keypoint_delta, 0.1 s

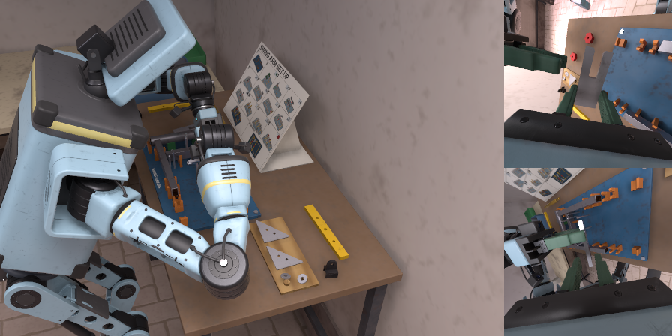R -115 808 1136, -23 71 67, 24 71 -67, 25. L -93 845 1195, 23 70 -67, -23 71 66, 39. Base. Camera 1036, 1 60 80, 100 -2 0

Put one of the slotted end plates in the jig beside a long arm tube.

R500504504 L500499500502494493497508506
